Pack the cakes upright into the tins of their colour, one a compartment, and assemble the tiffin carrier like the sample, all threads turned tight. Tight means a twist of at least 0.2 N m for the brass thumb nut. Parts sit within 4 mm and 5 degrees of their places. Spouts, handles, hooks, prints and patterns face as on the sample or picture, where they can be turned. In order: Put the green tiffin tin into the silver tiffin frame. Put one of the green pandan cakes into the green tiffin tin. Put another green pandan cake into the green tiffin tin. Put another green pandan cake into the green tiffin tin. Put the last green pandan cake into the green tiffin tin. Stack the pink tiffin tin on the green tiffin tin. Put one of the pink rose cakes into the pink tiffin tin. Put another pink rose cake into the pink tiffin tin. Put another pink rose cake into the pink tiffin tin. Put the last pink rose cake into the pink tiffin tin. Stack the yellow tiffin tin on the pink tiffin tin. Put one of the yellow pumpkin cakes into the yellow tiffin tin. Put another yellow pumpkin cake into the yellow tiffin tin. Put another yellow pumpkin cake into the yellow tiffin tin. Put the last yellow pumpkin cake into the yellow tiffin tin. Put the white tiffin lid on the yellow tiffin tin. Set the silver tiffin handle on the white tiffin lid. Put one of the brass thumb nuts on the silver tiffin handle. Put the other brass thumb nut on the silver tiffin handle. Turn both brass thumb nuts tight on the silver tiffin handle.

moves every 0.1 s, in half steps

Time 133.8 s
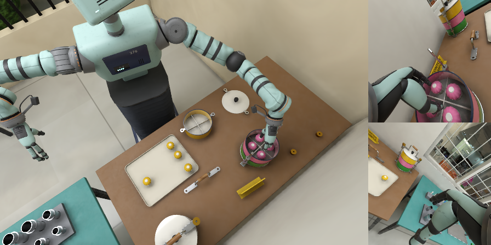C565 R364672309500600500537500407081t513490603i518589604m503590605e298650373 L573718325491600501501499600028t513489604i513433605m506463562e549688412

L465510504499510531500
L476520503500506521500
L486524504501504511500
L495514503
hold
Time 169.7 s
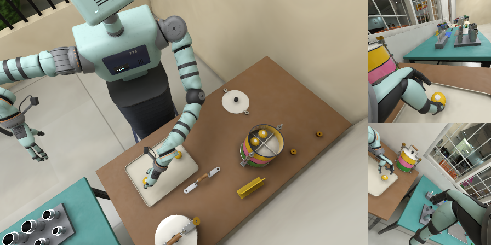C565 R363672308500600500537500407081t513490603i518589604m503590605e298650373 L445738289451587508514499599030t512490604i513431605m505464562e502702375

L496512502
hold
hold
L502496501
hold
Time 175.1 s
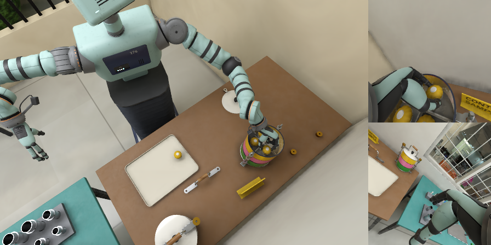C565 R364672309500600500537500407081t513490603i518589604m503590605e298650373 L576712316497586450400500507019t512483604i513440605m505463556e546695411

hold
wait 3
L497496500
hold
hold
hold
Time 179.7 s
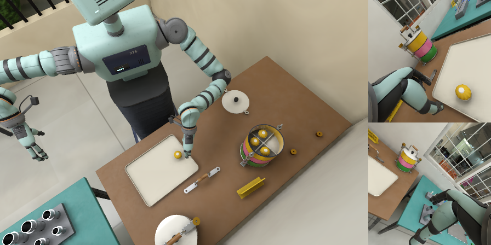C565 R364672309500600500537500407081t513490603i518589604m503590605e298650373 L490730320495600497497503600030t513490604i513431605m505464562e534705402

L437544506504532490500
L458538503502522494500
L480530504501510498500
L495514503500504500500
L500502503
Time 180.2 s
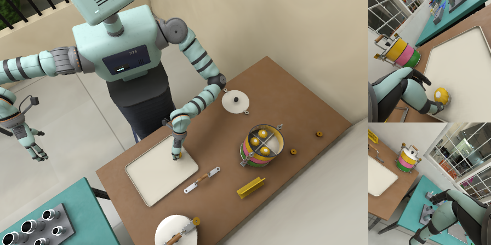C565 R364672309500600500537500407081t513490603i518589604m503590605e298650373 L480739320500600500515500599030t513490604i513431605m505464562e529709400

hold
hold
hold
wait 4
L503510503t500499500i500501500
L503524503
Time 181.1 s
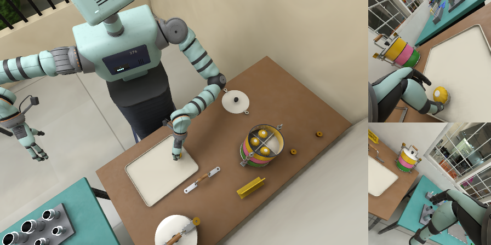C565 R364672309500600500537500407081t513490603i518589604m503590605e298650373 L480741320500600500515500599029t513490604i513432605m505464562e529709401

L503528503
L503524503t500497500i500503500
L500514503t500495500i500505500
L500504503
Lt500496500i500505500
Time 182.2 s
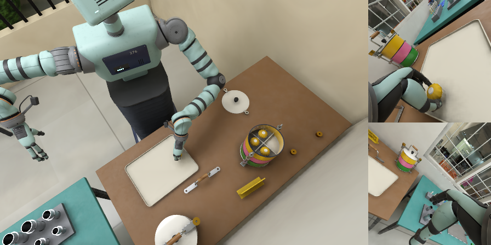C565 R364672308500600500537500407081t513490603i518589604m503590605e298650373 L481744320500600500515500599021t513484604i513438605m505464560e529711402

L544452504t500495500i500505500m500500497
L571444504500498500500
L584438504m500500498
L588438505500498500500t500495499i500506499m500499498
L588438505500498500500
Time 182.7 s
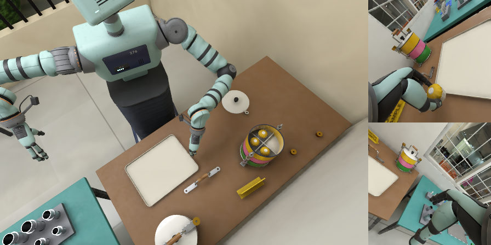C565 R364672309500600500537500407081t513490603i518589604m503590605e298650373 L502729321500600500513500599020t513483604i513439605m505463556e540700407

L590436504500498500500
L590436504
L588438505500498500500e528458519
L587438504e522462517
L587436504500498500500e521460513
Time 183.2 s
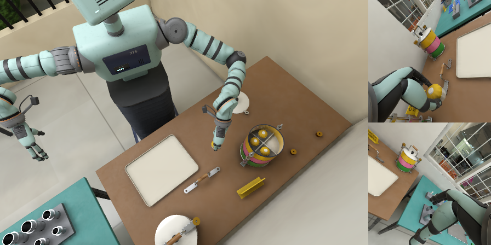C565 R364672309500600500537500407081t513490603i518589604m503590605e298650373 L526712322500600500512500599019t513483604i513439605m505463555e550687413

L588436505501496498500
L588440505
L588440505
L591444505498498499500
L597454505498496499500
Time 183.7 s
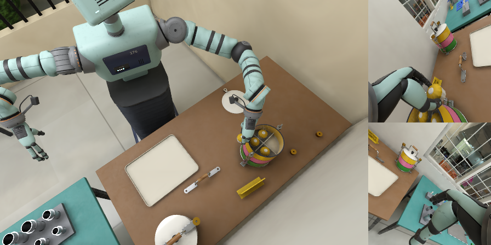C565 R364672309500600500537500407081t513490603i518589604m503590605e298650373 L552696323500600500509500600019t513483604i513439605m505463555e554676415

L601466506
L601478506
L602490504500498500500
L600514505
L590538504500496497500
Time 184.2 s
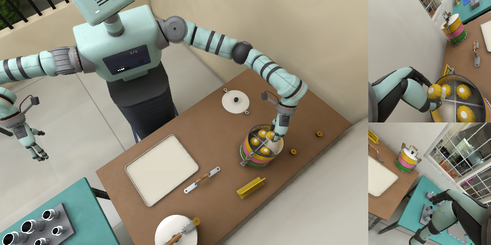C565 R364672309500600500537500407081t513490603i518589604m503590605e298650373 L580695324499600500508500600019t513483604i513440605m505463555e553671410

L563566504
L534582503
L516570503
L503544503
L499520502
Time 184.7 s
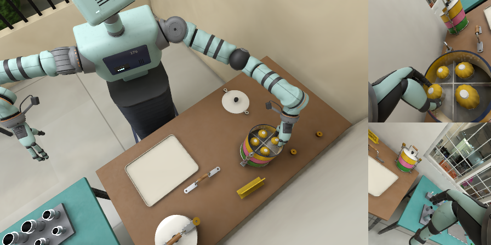C565 R364671309500600500537500407081t513490603i518589604m503590605e298650373 L588712324500600500507500600019t513483604i513440605m505463555e551677407

hold
hold
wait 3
L496496502
hold
hold
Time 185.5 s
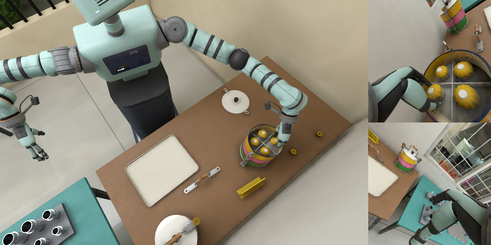C565 R364672309500600500537500407081t513490603i518589604m503590605e298650373 L587712324500600500507500600019t513483604i513440605m505463555e551678407

hold
L497506503
L496516502
L497516500
L499514502t500496500i500504500
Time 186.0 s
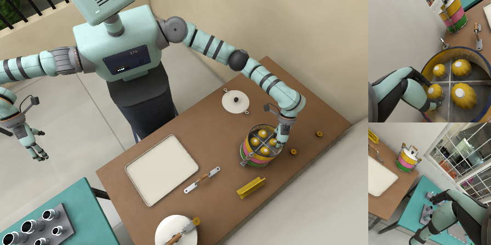C565 R364672309500600500537500407081t513490603i518589604m503590605e298650373 L587716324500600500507500600019t513483604i513440605m505463555e550679407

Lt500499500i500501500
Lt500501500i500499500
Lt500501500i500498500
Lt500502500i500498500
Lt500503500i500498500
Lt500504500i500496500
hold
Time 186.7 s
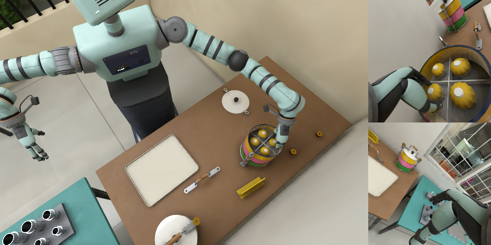C565 R364672309500600500537500407081t513490603i518589604m503590605e298650373 L587717324500600500507500600025t513487604i512435605m505463555e550680407

Li500497500m500501503
L500492503m500500505
L499480504t500501500m500500505
L495464509500502500500m500500504
L489444528500508500500
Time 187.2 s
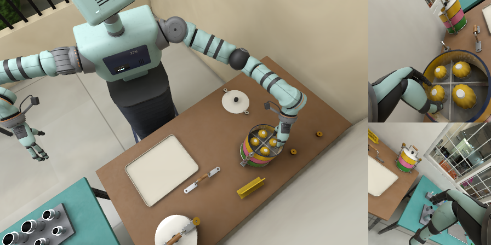C565 R364672309500600500537500407081t513490603i518589604m503590605e298650373 L586711325500600500508500600028t513488604i512433605m505463561e551678408

L482436551500514500500t500496500i500504500
L471456576500522500500t500497500i500503500
L465482594502526501500t500494500i501506500m500500498
L464496599502528501500t500501500i500501500m500500501
L465506597500530503500t500496500i500505500m499500500
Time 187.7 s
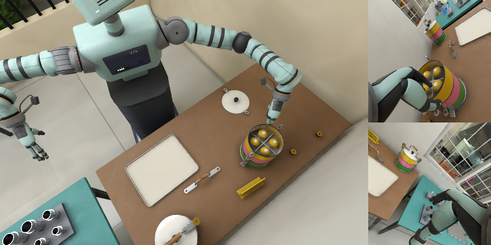C565 R364671309500600500537500407081t513490603i518589604m503590605e298650373 L578704348501600500530500595022t513485604i513438605m505464562e556677430

L464524593500532503500t500499500i500501500m500500501
L466540587502532501500t500496500i500504500
L470558577502530501500t500500501i500499500
L476572567500528503500t500501500e482542545
L481580552500524503500t500501500e479550530
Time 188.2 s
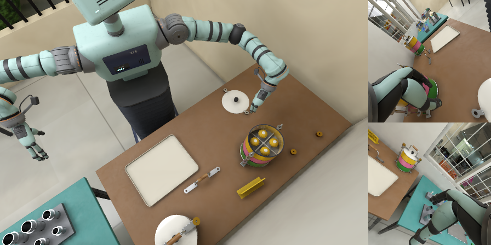C565 R364671309500600500537500407081t513490603i518589604m503590605e298650373 L570720368500600499555501584020t513483605i513439605m505463562e554683450

L486578538502518501500
L492560522503510500500
L495538509
L497516503500502500500
hold
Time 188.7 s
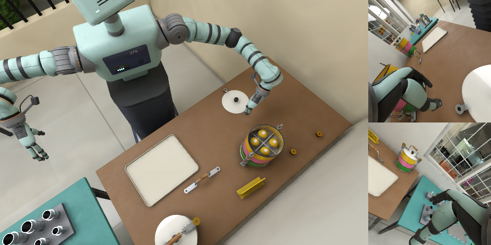C565 R364671309500600500537500407081t513490603i518589604m503590605e298650373 L569732372500600500561500579020t513483605i513438605m505463562e550690452

hold
Li500499500
Lt500504501i500495501m500500503
Lt500512501i501489501m499495521
Lt500517501i503481500m498475538
Lt501519499i504481499m498455537
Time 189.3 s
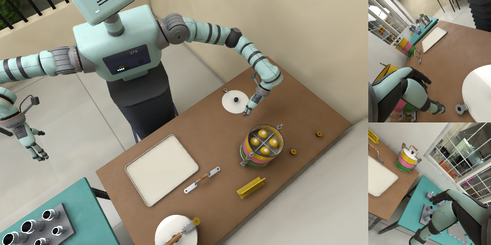C565 R364671309500600500537500407081t513490603i518589604m503590605e298650373 L569732372500600500561500579047t513497606i514423606m504452593e550690452

Lt500516498i504484498m499458522
Lt500511497m500474506
Lm500487500
Lm500491499
Lt500501500
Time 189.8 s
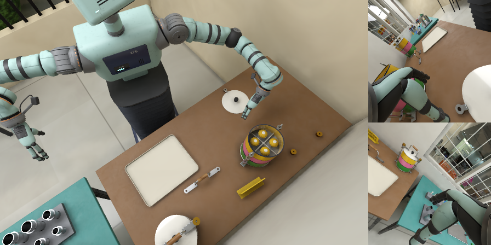C565 R364671309500600500537500407081t513490603i518589604m503590605e298650373 L569732372500600500561500579081t513511603i518413605m503412605e550690452

hold
L496500507500502500500t500490501i500504500m500506500
L492502522500506500500t500484501i500510500m500512500
L484508542500512500500t500488501i500511500m500513500
L475516568500522500500t500489500m500512500
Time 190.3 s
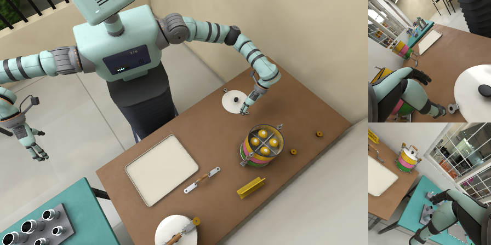C565 R364672309500600500537500407081t513490603i518589604m503590605e298650373 L566734379500600500566500575061t513497605i517424606m503423605e549690456

L468520586500530500500t500488500i500508499m500512500
L465522592500532500500t500488500i500511500m500512500
L470524580500528500500t500495500i500508500m500507500
L482526551502518501500t500497500i500503500m500501500
L490524523502508501500t500501500i500501500m500501500
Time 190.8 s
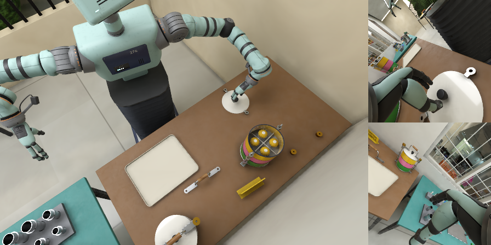C565 R364671309500600500537500407081t513490603i518589604m503590605e298650373 L559741398500600500582500558039t513486605i517434605m503434605e544691470

L496512507m501500500
Lt500497500i500504500m500502500
Lt500497500m500503500
Lt500496500i500502500m500501500
Lt500499500i500501500m500501500
Lm500501500
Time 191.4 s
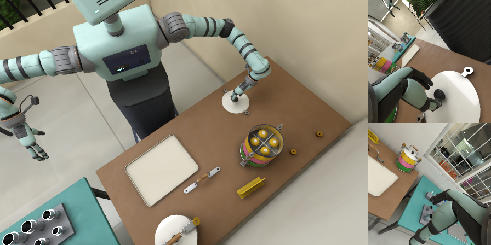C565 R364671309500600500537500407081t513490603i518589604m503590605e298650373 L559742398500600500582500557033t513484605i517437605m503437605e543691471

L499498502
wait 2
L499506502t500498500i500502500m500501500
L499516502500502500500t500496500
L499520502t500492498i500505499m500502499e492520493
L499518502t500498500i500501500m500501500
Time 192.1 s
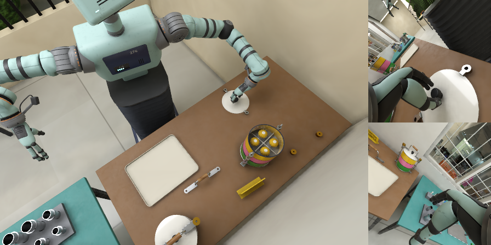C565 R364671309500600500537500407081t513490603i518589604m503590605e298650373 L559746398500600500582500557028t513480604i517440605m503439605e542694470

L499510502t500495499i500503500m500502500
L499502502t500498501i500503501m500504501
L499500502t500497500i500504500
Lt500503500i500505500m500505500
Lt500503500i500502500m500505500
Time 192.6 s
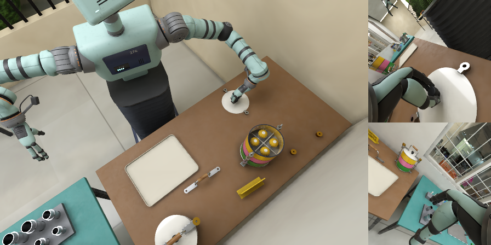C565 R364671309500600500537500407081t513490603i518589604m503590605e298650373 L559748398500600500582500557021t513477604i517444606m503443605e542695469

Li500501500m500505500
Lm500505500
Lm500505500
Lt500497499i500503499m500501499
Lt500494499i500505499m500501499
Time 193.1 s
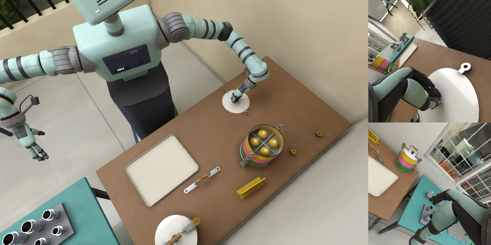C565 R364671309500600500537500407081t513490603i518589604m503590605e298650373 L559748398500600500582500557020t513480604i517446605m503449606e542695469

Li500503499m500500499
L499496502i500503499m500501499
Lt500494499m500502499
Li500504499
hold
L500494500t500494499
L501480498500496500500i500504499
L500460494500492500500
